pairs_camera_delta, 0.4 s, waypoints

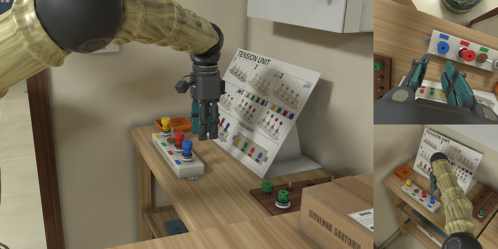R 46 14 1087, 0 94 33, -32 -31 89, 39. Camera 443, 0 -94 -33

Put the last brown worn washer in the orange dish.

position x=-84 y=-34 z=+104 rotation rx=+0.2 ry=-0.1 rz=+0.1
